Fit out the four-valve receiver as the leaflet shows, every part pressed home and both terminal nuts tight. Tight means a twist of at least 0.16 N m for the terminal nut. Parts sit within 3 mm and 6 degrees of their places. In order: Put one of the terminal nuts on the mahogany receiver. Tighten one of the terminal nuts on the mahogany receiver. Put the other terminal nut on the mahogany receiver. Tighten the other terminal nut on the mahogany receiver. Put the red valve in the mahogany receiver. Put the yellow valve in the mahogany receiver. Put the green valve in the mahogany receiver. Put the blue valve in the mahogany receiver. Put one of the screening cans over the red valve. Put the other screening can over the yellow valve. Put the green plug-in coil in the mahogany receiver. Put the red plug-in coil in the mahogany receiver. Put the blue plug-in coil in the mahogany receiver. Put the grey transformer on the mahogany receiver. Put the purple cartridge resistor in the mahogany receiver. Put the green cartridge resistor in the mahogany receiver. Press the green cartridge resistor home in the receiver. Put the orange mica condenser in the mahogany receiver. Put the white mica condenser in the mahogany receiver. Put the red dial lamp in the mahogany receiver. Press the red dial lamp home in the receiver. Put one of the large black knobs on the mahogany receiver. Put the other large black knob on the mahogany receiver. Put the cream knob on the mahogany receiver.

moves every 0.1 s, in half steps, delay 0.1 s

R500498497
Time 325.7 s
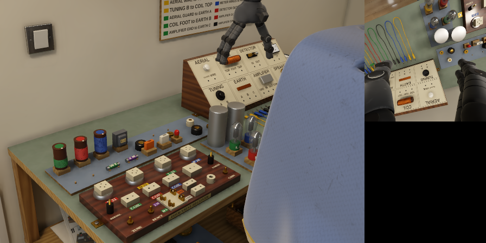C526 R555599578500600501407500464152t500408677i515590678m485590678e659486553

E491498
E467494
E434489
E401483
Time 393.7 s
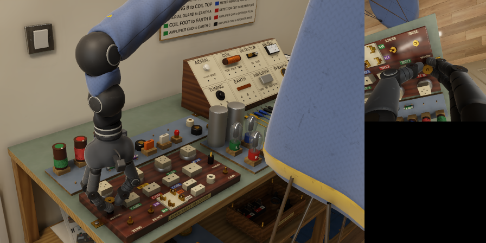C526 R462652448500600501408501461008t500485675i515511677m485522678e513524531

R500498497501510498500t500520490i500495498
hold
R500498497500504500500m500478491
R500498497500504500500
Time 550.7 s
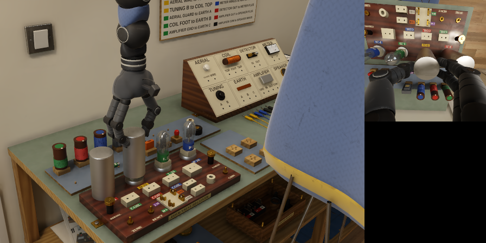C526 R472626484499600499426499432048t500465676i515536678m485536678e538495557

R500508497
R500506497
R500506497
R500506497
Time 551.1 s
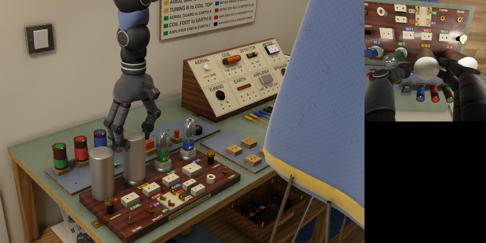C526 R472629484499600499426499432048t500465676i515536678m485536678e538496557

R500508497
R500508497
R500508497e497502497
R503506497e498502499
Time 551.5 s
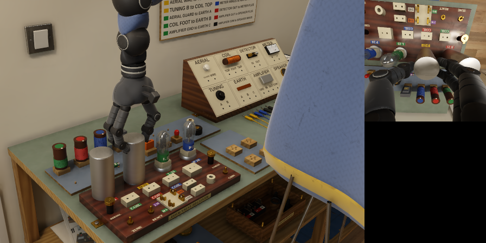C526 R472631484499600499426499432048t500465676i515536678m485536678e537498557

R503504497
hold
hold
hold
R500500497
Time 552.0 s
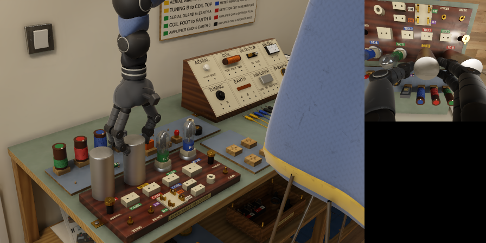C526 R472632484499600499426499432048t500465676i515536678m485536678e537498557

R500504497
R500508497
R500512497
R500516497
R500520497
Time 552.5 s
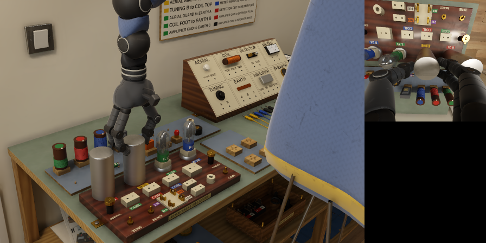C526 R472632484499600499426498432048t500465676i515536678m485536677e537499557

R500524497t500538484i500468490m500469491
R498498499
hold
hold
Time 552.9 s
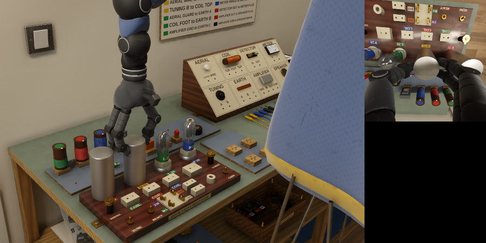C526 R472632484499600499427498432048t500465676i515536677m485535677e537499557

hold
hold
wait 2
R500498497503500500500
R500496497
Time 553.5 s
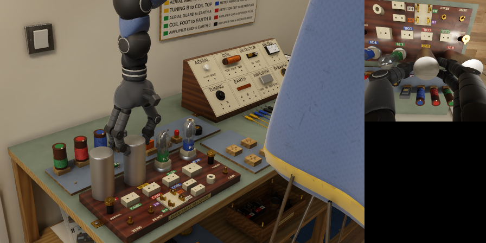C526 R472632484499600498427498432048t500465676i515536678m485535677e538499557

hold
R498494499
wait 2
R498498499t500521494i500483496m500484496
Rt500501500i500499500m500499500
Rt500499500i500501500m500501500
R498500499t500498500i500502500m500502500
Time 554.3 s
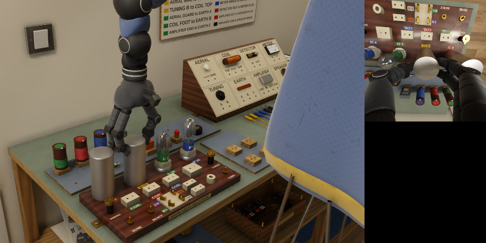C526 R472632484498600499427498432050t500464676i515537678m485536678e537499557

Rt500497500i500503500m500503500
Ri500503500m500504500
R501498496t500498500i500503500m500503500
R501486496t500498500i500501500
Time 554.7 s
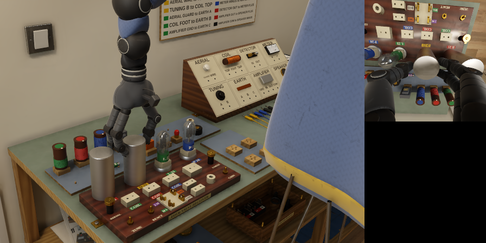C526 R472633484499600499427499432056t500460676i515540678m485539678e537499557

R500468497t500498500m500501500
R490446499
R475430502m500501500e501454496
R447442507t500499500e486460483
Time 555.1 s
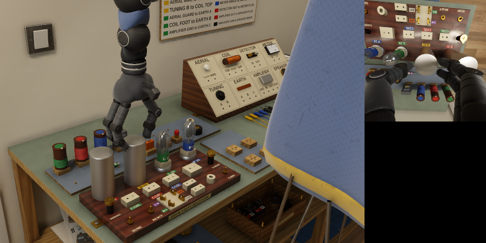C526 R471626484499600499427499432060t500458676i515541678m485540678e538495557

R415482514500500497500e465492470
R394512521e451518462
R387522523e446522455
R390526522e446524452
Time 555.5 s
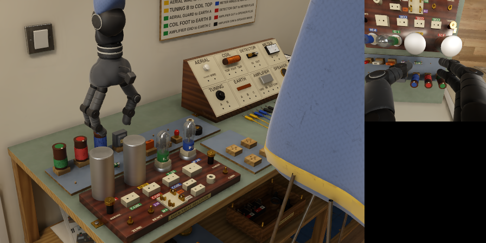C526 R455621488500600499427499432061t500457676i515541678m485541678e531491551

R393526522502500501500e444528448
R398524519e444530445
R408528517e445530441
R425530515503500503500e456530450
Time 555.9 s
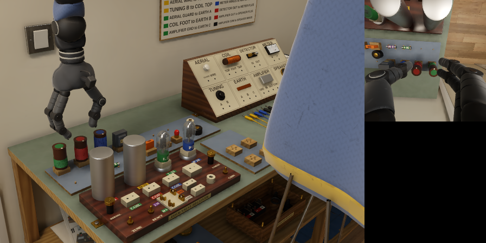C526 R431627494501600499427500432061t500457676i515541678m485541678e519496539

R450530510
R473520504
R492508501
R500500500
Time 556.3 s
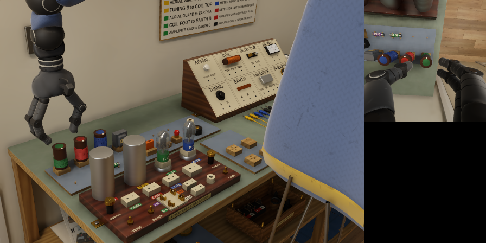C526 R419633496501600500427501432061t500457676i515541678m485541678e512501531

hold
hold
hold
hold
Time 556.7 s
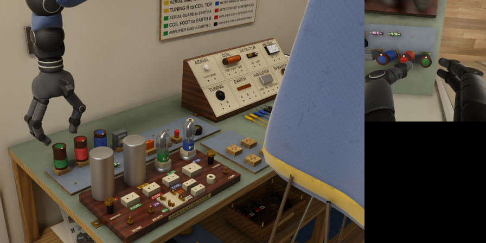C526 R419633497500600500427500432061t500457676i515541678m485541678e512502531

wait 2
R501502498t500508500i500492500m500492500
R500508500t500504500i500497500m500497500
R498510499t500516497i500488498m500488498
R498510499t500504500i500495500m500496500
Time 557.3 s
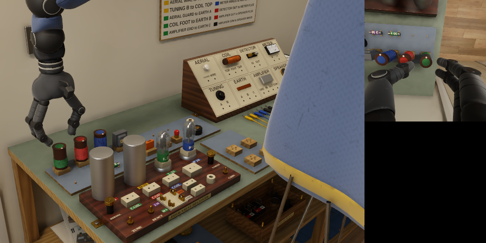C526 R419635497500600500427500432051t500463676i515537678m485537678e512502531

R501510498t500502501i500496501m500496501
R501510498t500506500i500495500m500495500
R498510499t500520494i500485496m500485496
R498510499t500498500i500501500m500501500
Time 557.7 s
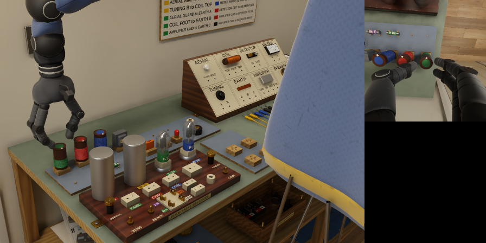C526 R419637497500600500427500432034t500472676i515529677m485529677e511504531

R498510499t500491502
R501510498i500508502m500508502
R501510498m500503501
R500510497
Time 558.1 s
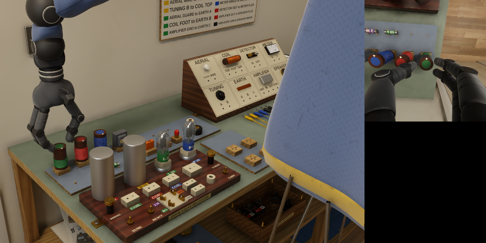C526 R419640498500600500427500432040t500468676i515531678m485531678e511506531

R500510497
R501510496
R503510497
R501510498
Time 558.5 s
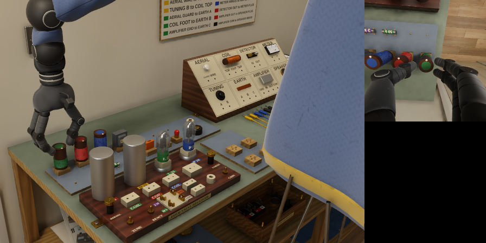C526 R419643497500600500427500432041t500468676i515531678m485531678e510508530

R501506498
hold
hold
hold
Rt500504500i500496500m500495500
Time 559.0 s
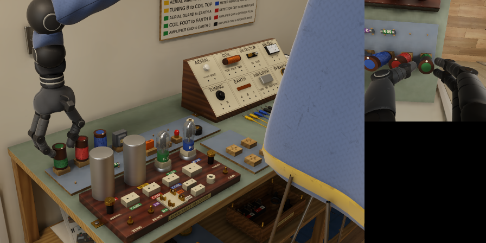C526 R419644497500600500427500432041t500468676i515531678m485531678e510509530

hold
Rt500504500i500496500m500495500
Rt500504500i500496500m500495500
Rt500504500i500496500m500495500
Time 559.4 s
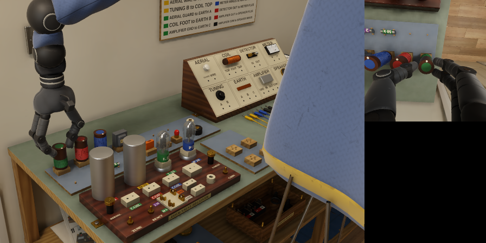C526 R419644497500600500427500432033t500471676i515528678m485527678e510509530

Rt500499500i500501500m500499500
Rt500504499i500498499m500497499
Rt500509497i500494498m500494498
Rt500508497
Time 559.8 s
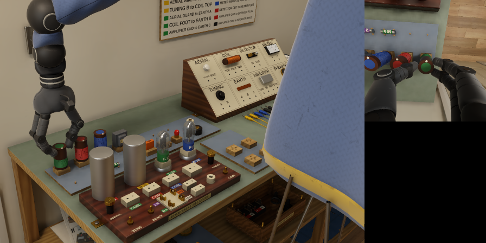C526 R419644497500600500427500432030t500473676i515526678m485525678e510509530

Rt500508498i500494499m500494498
R500494497t500507498
R498490499
R498486499m500494498
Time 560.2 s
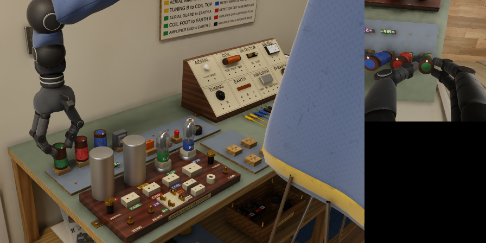C526 R419644497500600500427500432028t500474676i515526678m485524678e510509530

R500482497
R501480498
R501480498
R500480497
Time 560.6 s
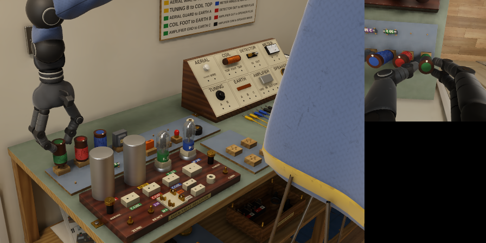C526 R418640498500600500427500432028t500474676i515526678m485524678e511507531

R501480496
R503484497
R501492498e497498497
Re495500496
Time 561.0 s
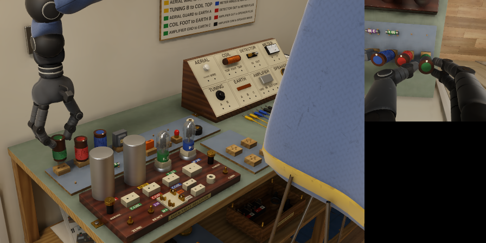C526 R418637497500600500427500432028t500474676i515526678m485524678e511505531

hold
hold
R511478491t500514496i500489497m500489497
R523454482t500523491i500482494m500482494
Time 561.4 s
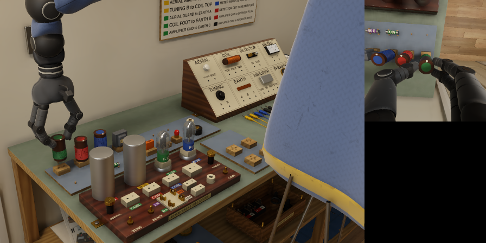C526 R419637497500600500427500432028t500474676i515526678m485524678e511505531

R540432471t500528488i500478492m500478492
R555422460i500477492e528448529
R564412455e531440529
R572410448t500530486i500474490m500475490e531444526
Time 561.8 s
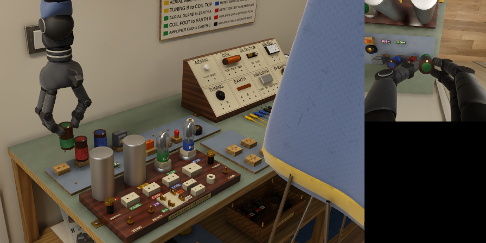C526 R426625492499600500427500432026t500475676i515525678m485524678e516496536

R576414444t500533483i500472488m500472488e530448523
R579422441498500496500t500535482i500471488m500471488e525444513
R588442436e522428502
R595466428i500470488e517446501
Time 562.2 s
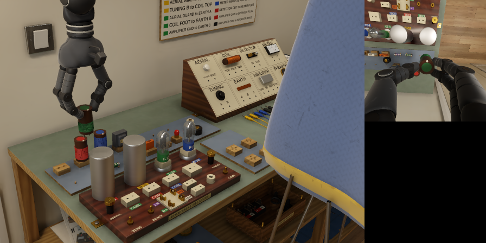C526 R444605479499600500427499432025t500476675i515525678m485523678e523482541

R599492426498498496500e510486506
R596516429e502516507
R573560447e491546505
R547598463e480574502
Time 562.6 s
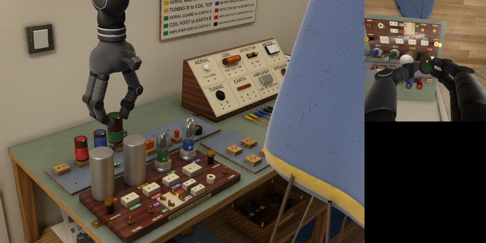C526 R465605464500600500427500431025t500476675i515525678m485523678e526476542

R529610475t500532484i500472488m500473488e480582502
R520602483498500499500
R514580486t500534483i500470488m500471488e492584504
R511554491e499568507
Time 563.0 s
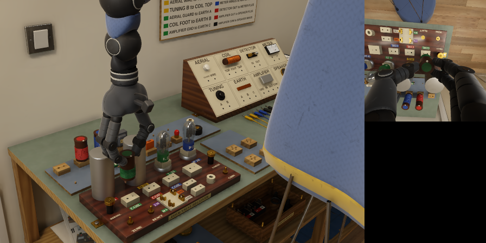C526 R471628460502600499427500432025t500476675i515525678m485523677e521492542

R505526494e500536503
R501508496t500530486i500474490m500475490e500512500
Rt500526489i500477491m500478492
Rt500524490i500479492m500480492
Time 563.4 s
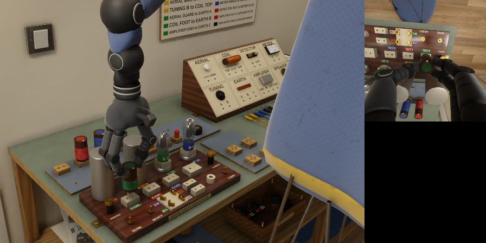C526 R472634459501600499427500432026t500476675i515525678m485523678e521500542

hold
hold
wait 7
R501500498499502502500
R503504500
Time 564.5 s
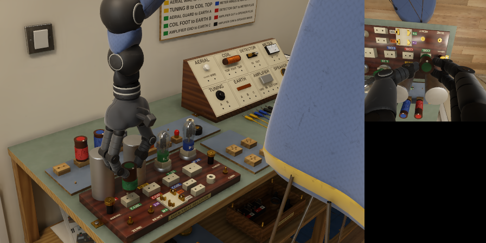C526 R472634459501600499427500432026t500476676i515525678m485523678e521500542

R501506498499500502500
R500506497
R500508497
R500508497
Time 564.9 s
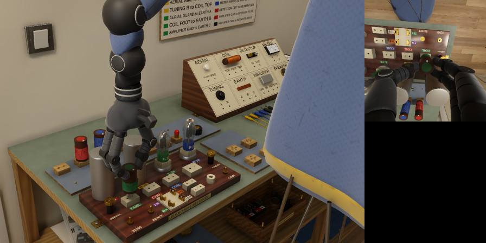C526 R472635459500600497427498432026t500476676i515525678m485523678e522502543

R500508497
R501508498
R501508498
R500508497
